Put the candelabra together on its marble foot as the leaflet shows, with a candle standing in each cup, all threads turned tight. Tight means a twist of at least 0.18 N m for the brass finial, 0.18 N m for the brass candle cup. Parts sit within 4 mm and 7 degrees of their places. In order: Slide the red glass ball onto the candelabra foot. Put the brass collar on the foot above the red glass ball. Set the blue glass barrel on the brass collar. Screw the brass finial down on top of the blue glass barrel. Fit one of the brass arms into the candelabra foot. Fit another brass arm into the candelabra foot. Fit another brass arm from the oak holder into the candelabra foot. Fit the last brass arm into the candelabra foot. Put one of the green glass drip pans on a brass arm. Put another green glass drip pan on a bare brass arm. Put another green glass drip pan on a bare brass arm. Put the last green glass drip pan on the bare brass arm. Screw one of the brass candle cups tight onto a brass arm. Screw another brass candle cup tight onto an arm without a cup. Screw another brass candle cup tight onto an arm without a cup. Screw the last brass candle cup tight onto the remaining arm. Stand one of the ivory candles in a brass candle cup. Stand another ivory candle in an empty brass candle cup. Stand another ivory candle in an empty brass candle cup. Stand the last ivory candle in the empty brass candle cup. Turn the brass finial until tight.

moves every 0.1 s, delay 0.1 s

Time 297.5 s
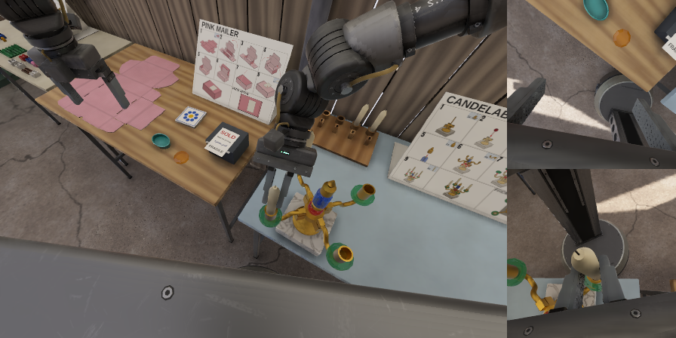C557 R510605296479576439406500533020e579514318 L409586353500600500599500488110e377501302

R501509500
R501505500
hold
hold
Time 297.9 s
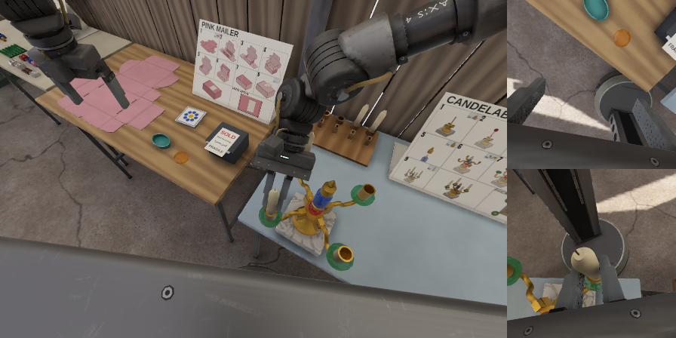C557 R510607296478576439406500533020e579515319 L409586353500600500599500488110e378501302

hold
R500502500500500500513
hold
hold
hold
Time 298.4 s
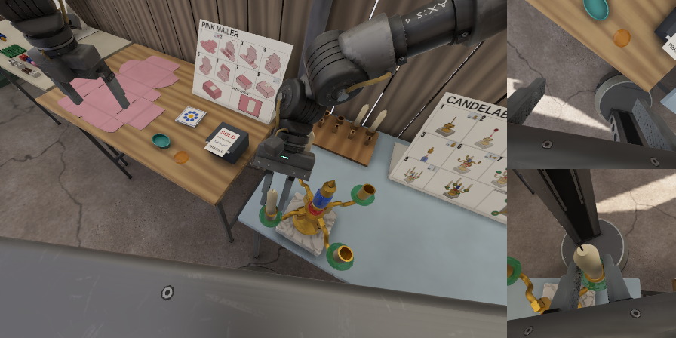C557 R510607296478576439406500533033e579516319 L409586353500600500599500488110e377501301

R501498499
R501493499
R500486500
R500479500
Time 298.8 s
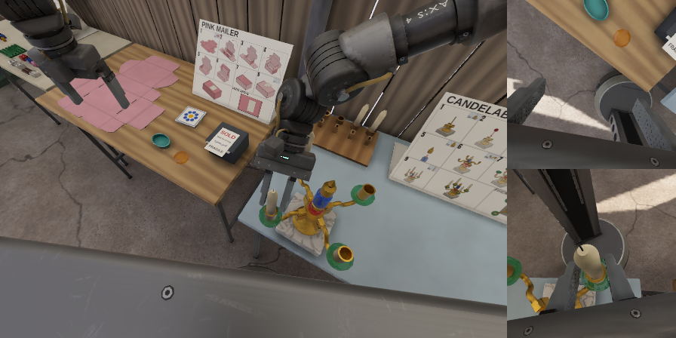C557 R510606295478576439405499533033e579514318 L409586353500600500599500488110e378501301

R500473500
R500469500e505479488
R500466501500502500500
R501459503500512500500
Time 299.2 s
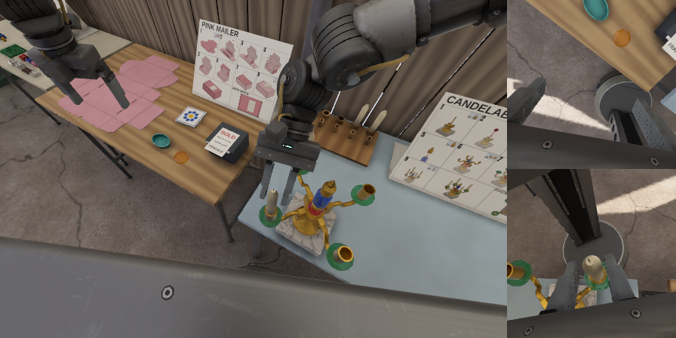C557 R510595296478576439406500533033e582507314 L409586353500600500599500488110e377501301

R503453508500525500506
R512452520500535500500
R523459533499539500500
R532475544499540500500
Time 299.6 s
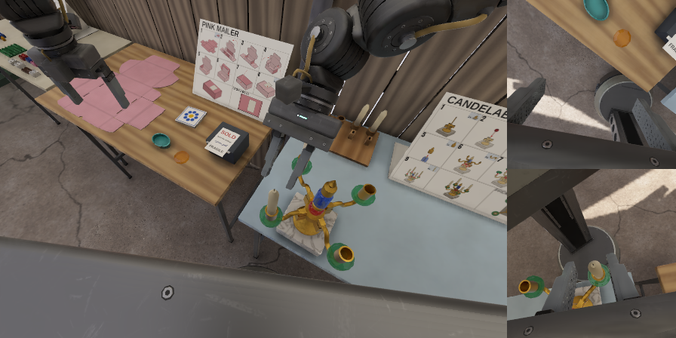C557 R513578301460577450422500562039e603503304 L409586353500600500599500488110e378501302

R536491550500540500500e555509471
R537506553500540500500e548514474
R539513554500540500500e542516477
R540517553500540500500e536519480
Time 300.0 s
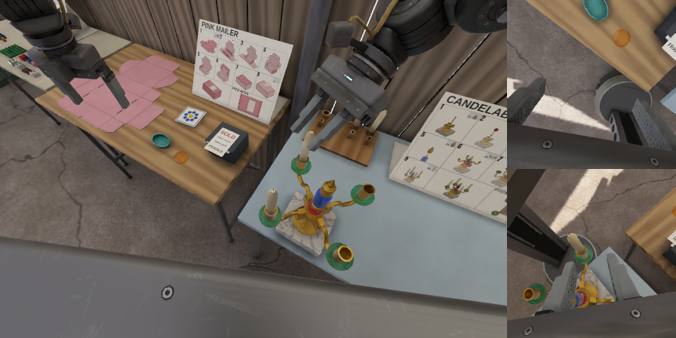C557 R526575320440576477464500593039e622508294 L409586353500600500599500488110e378501301

R541518552501540500500e530518482
R541519552501540500500e525517484
R541519552500540500500
R542520553500540499500
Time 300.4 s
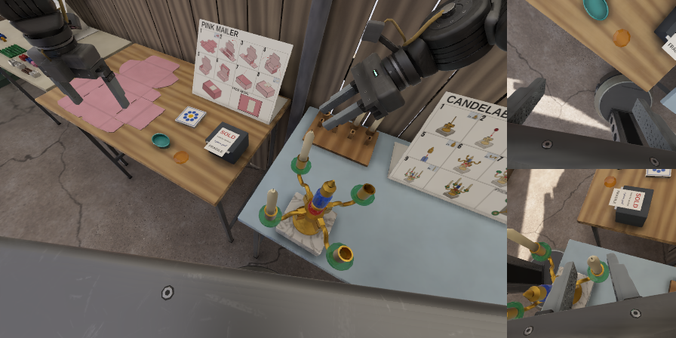C557 R542582340436576511516500599039e633515288 L409586353500600500599500488110e377501301

R544520553500541499500
R545519553501541499500
R545519551501540500500e499506505
R545519551501540499500e493506512
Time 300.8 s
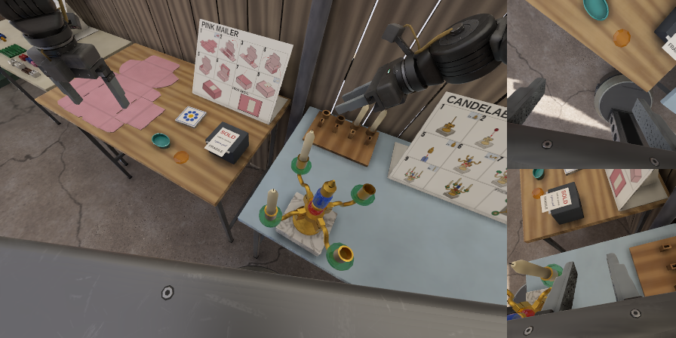C557 R559589360450576542564500576039e635520288 L409586353500600500599500488110e377501301

R545519550500540499500e488504517
R545519550500541499500e483505522
R547519550500541500500e478505526
R546520548500541499500
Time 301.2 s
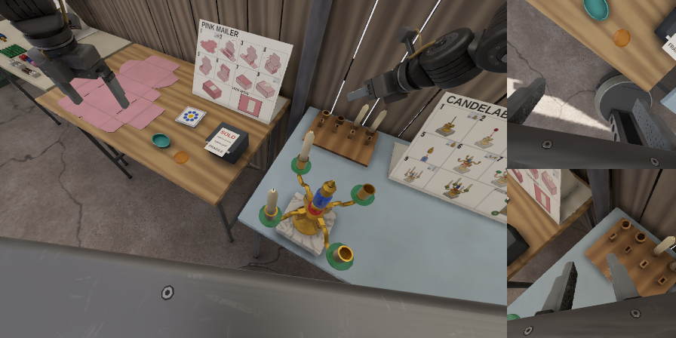C557 R576596379478576561594501533039e630522295 L409586353500600500599500488110e377501302

R546522547500541499500
R543525544501540499500
R542529542501540499500
R537536536500539499500e455539540
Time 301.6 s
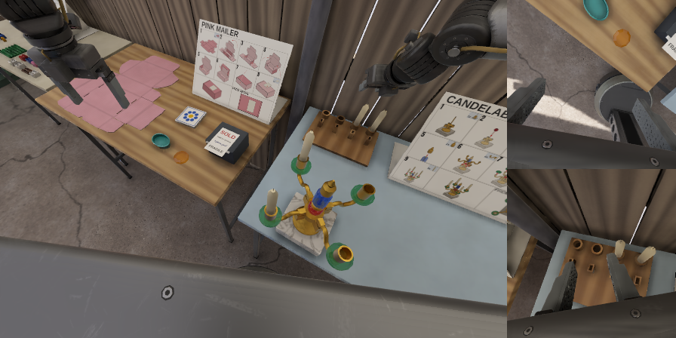C557 R594605396512576563598501481039e617528308 L409586353500600500599500488110e378501302

R531541529500537499500
R520540517500531499500
R509532508500522499500
R501518502500512500500
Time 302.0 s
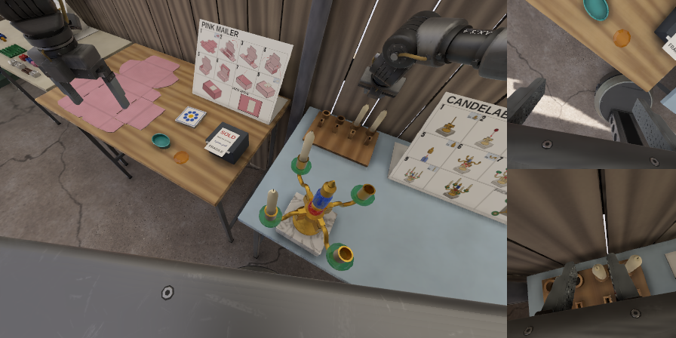C557 R606620406539577551579500439039e601543320 L409586353500600500599500488110e377501301

R498507500500505500500
hold
R499501500
hold
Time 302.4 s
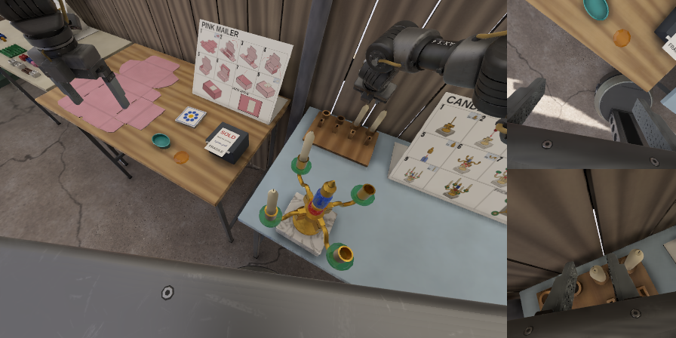C557 R606623407543577548574501433039e598546321 L409586353500600500599500488110e377501302

R500507500
R500519499
R500530499
R500535500
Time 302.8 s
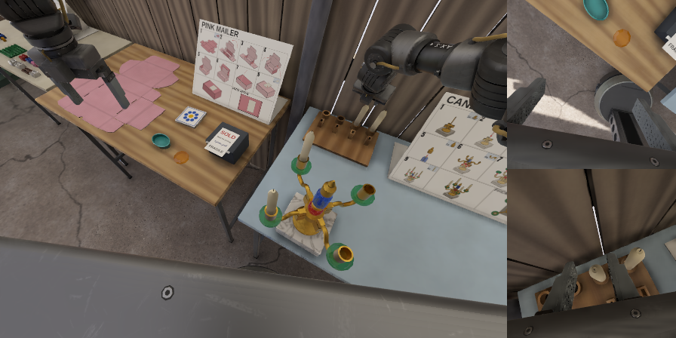C557 R606627406543577548575500433039e598550322 L409586353500600500599500488110e378501302

R500535501
R499534500
R499529499
R500521499
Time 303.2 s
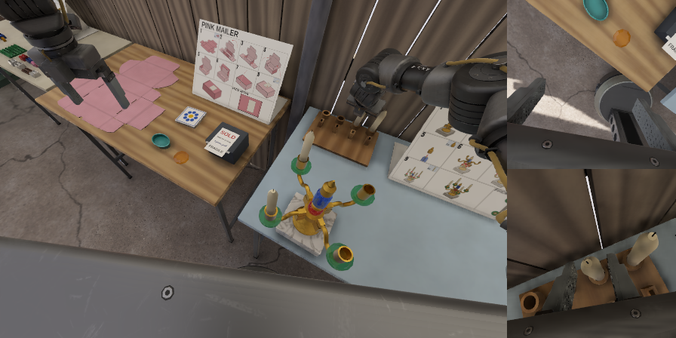C557 R606641406543577548575500433039e595559322 L409586353500600500599500488110e377501301

R501512500500500500461
R500506500
hold
hold
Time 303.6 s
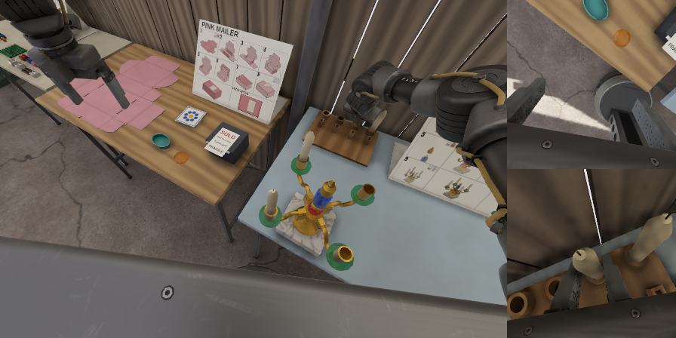C557 R606645406543577548575500433020e594561322 L409586353500600500599500488110e377501301

hold
hold
R500497500
R500491500
R500482500
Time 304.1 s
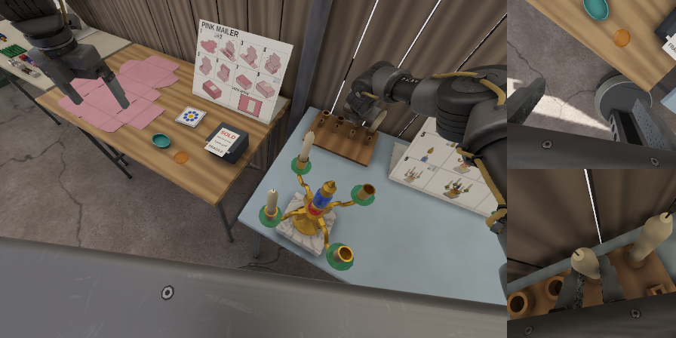C557 R606644406543577548575500433020e595561322 L409586353500600500599500488110e377501301

R500474500
R500469499
R500467500e504475499
R500469500
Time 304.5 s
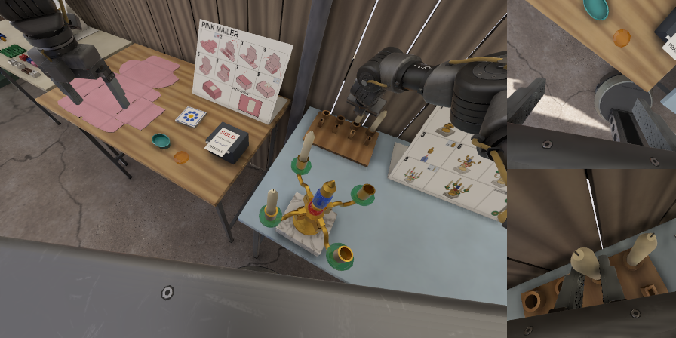C557 R606633406543577548575500434020e597553322 L409586353500600500599500488110e377501302

R500472500
R500479499
hold
hold
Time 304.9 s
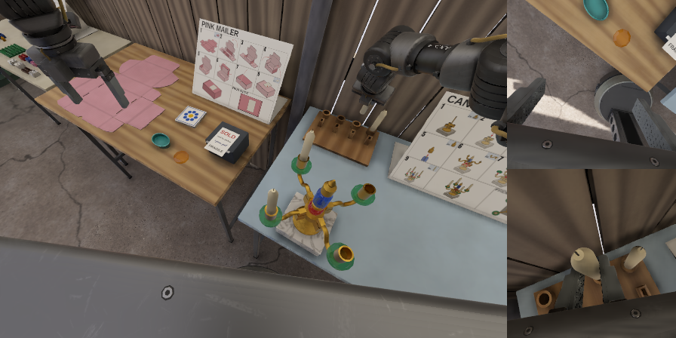C557 R606625406543577548575500433020e598546322 L409586353500600500599500488110e378501301

hold
hold
R495495491500490500500
R489490479500480500500
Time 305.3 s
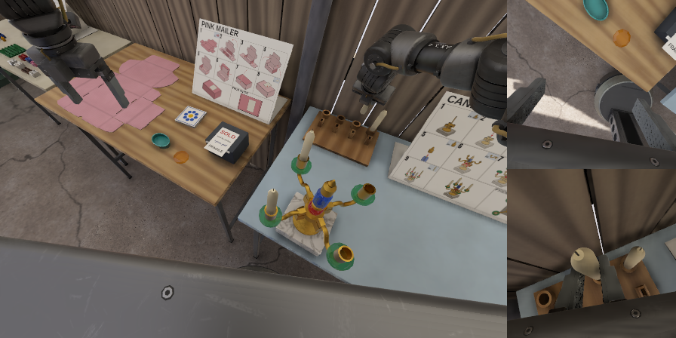C557 R605625405541577549577500436020e600545320 L409586353500600500599500488110e378501301

R483484465500468500500
R478482455499460501500
R475480448499455501500
R472480446499454501500e564489444
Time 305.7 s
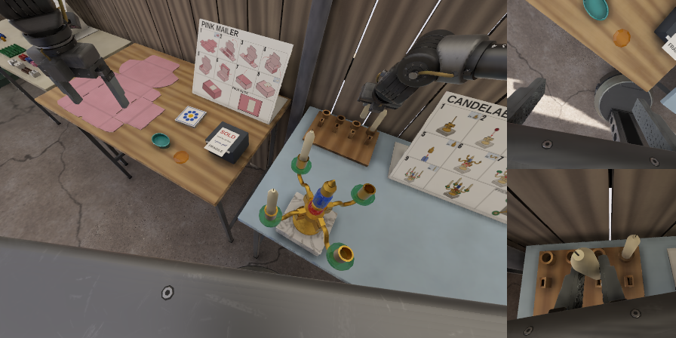C557 R598618390514577562598500478020e624535306 L409586353500600500599500488110e377501301

R471480446499453501500e556497444
R472479446499453500500
R473479444499453500500
R473479443499453500500
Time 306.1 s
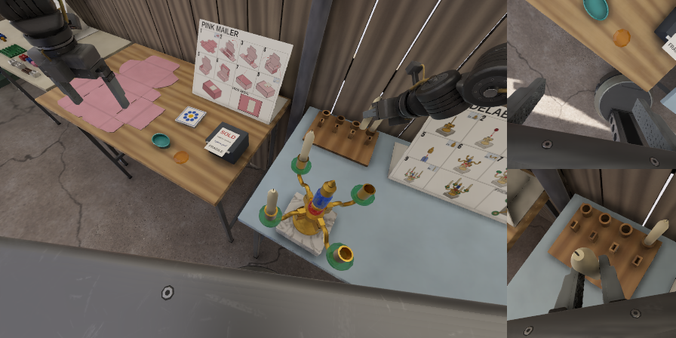C557 R587611370477578558593499538020e642534286 L409586353500600500599500488110e377501301

R473479442499453500500
R474479441499453500500e514492472
R475480440499453500500e507487480
R476480440499453499500e503486487
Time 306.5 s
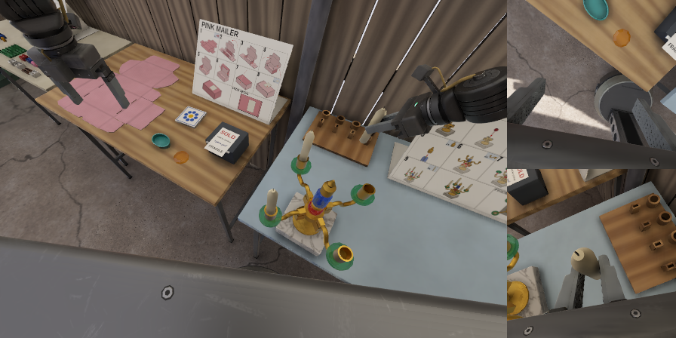C557 R578603348448578535555499584020e649532274 L409586353500600500599500488110e377501302

R477480439499452499500e499485494
R478479439499453499500e495482500
R479479438499453499500e491478505
R481479438499453499500e486475510
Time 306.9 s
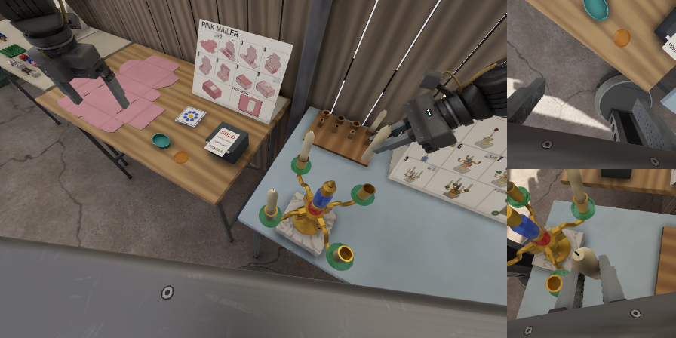C557 R569596324439580499497499600020e647525273 L409586353500600500599500488110e377501301

R482480439499453499500e482473514
R483481439500453499500e477471517
R483484439500453499500e475471519
R484489439500453499500e470471523
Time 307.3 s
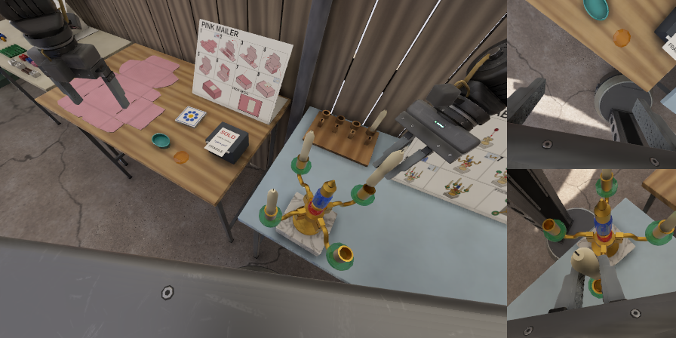C557 R563589301452581466440499580020e640515278 L409586353500600500599500488110e377501301

R486501442500454499500e466476529
R488512450500457500500e462483535
R493520465499464500500
R498522482499474500500
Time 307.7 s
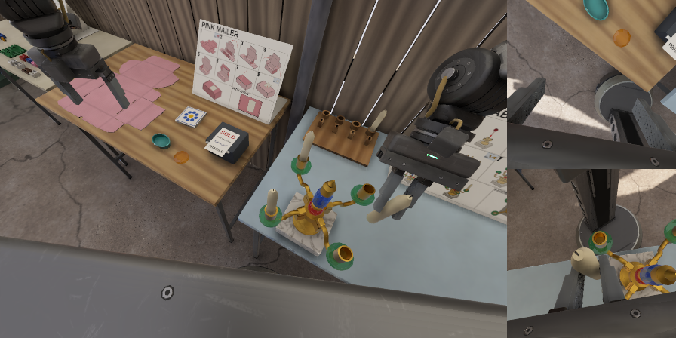C557 R558592283478581446407499536020e627508290 L409586353500600500599500488110e378501302

R501516493500486500500
hold
hold
R500499499500500500500
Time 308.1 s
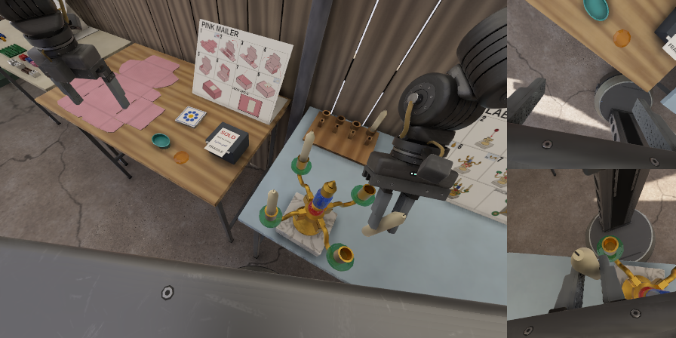C557 R558596281485581443403499525020e623509295 L409586353500600500599500488110e377501301

hold
R494501497
R485503490499500500500
R478506483
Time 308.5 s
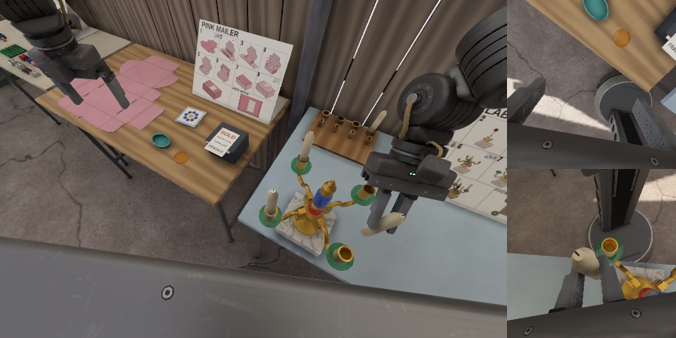C557 R556596279485581443403500524020e621509296 L409586353500600500599500488110e377501301

R475508480499500501500
R479510483
R485511489e488507513
R493511495
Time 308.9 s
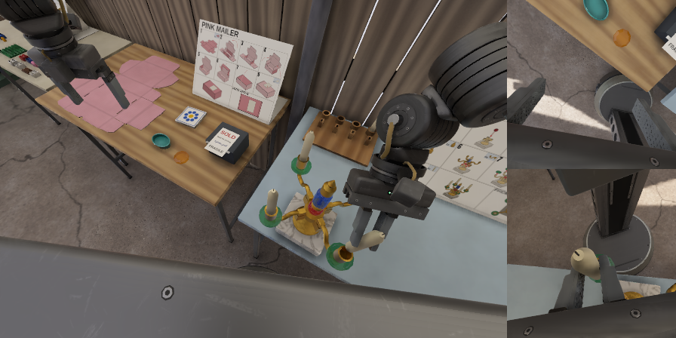C557 R548600273485580442403499524020e616513302 L409586353500600500599500488110e378501302

R498511498
R500508499
hold
hold
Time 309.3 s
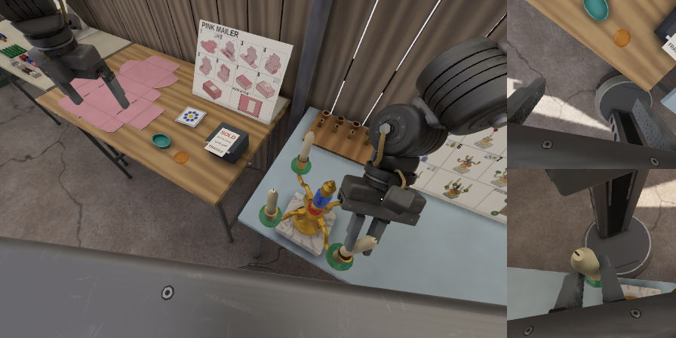C557 R548602273485580442403499524020e615514304 L409586353500600500599500488110e378501302

hold
R500505502
hold
R500505502
R499505502
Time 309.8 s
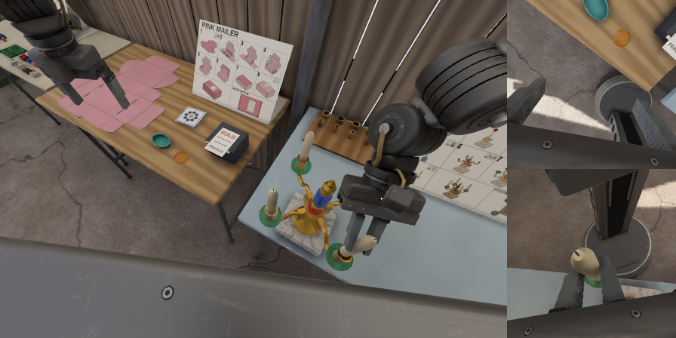C557 R548602273485579441403499524020e615514304 L409586353500600500599500488110e378501302

hold
R499505501
R499505500
R500505499
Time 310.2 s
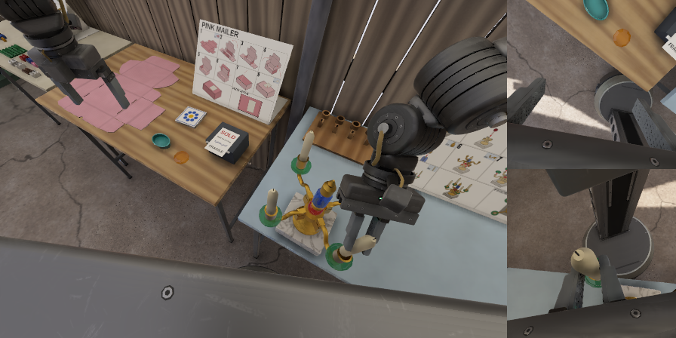C557 R547602273485580441403499524020e615514304 L409586353500600500599500488110e378501302

hold
R501505499
R502504499
R503504500
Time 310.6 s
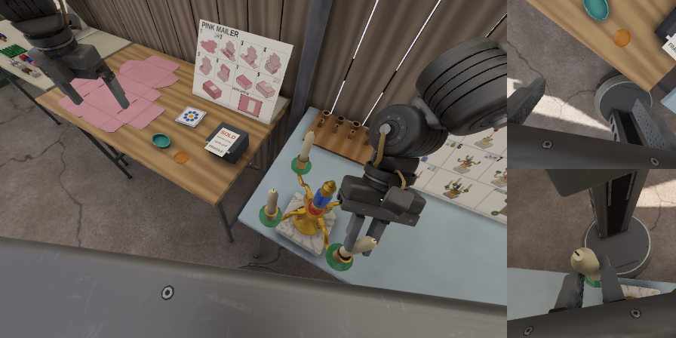C557 R547602272484580442403499524020e616514304 L409586353500600500599500488110e378501302

R504505501
hold
R503505502
R502505503
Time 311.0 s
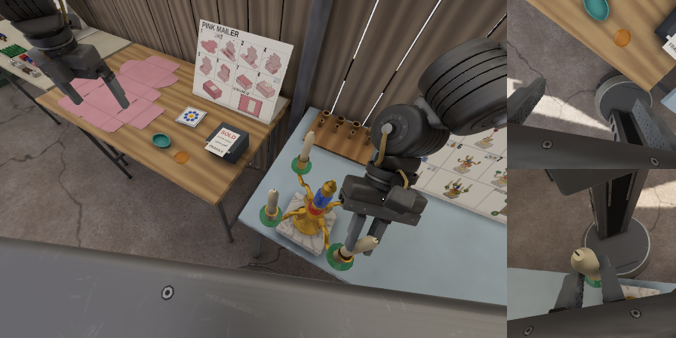C557 R548602273484580442403498524020e617514304 L409586353500600500599500488110e378501302

R501505504
R499505504
R498505503
R497505502
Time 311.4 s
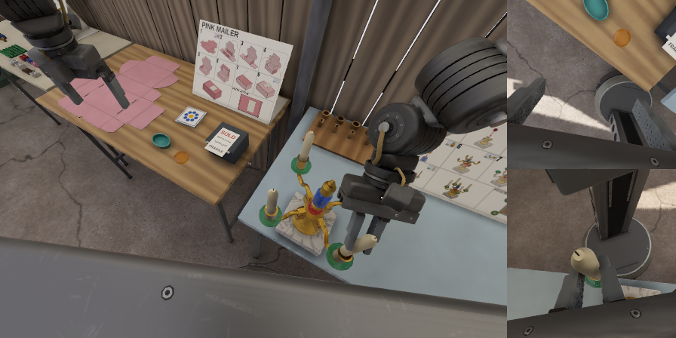C557 R548602273485579441403499524020e615514305 L409586353500600500599500488110e377501302

R497505501
R498505500
R500505500
R501506500
